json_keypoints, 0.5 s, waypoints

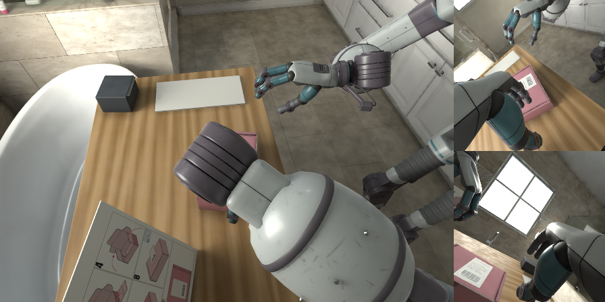R 611 -128 199, 65 -13 -75, 73 -16 67, 70, tips 21 13 154, 30 103 154, 6 103 155. L 756 141 193, 4 17 -98, 19 97 17, 70, tips 21 -13 154, 30 -103 155, 6 -103 155. Base. Camera 798 406 723, -7 -59 -81, -99 14 -2
{"right": {"points": [532.2, -111.7, 288.5, 577.9, -120.7, 169.1, 643.4, -134.6, 229.1], "thumb": [21.1, 12.6, 153.5], "index": [30.1, 103.0, 154.4], "middle": [6.1, 103.0, 154.7]}, "left": {"points": [751.2, 120.4, 311.1, 764.6, 184.2, 200.8, 747.1, 97.2, 185.1], "thumb": [21.2, -12.6, 153.6], "index": [30.2, -103.0, 154.9], "middle": [5.6, -103.2, 154.6]}, "base": [0.0, 0.0, 0.000]}

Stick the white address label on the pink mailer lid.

{"done": true}
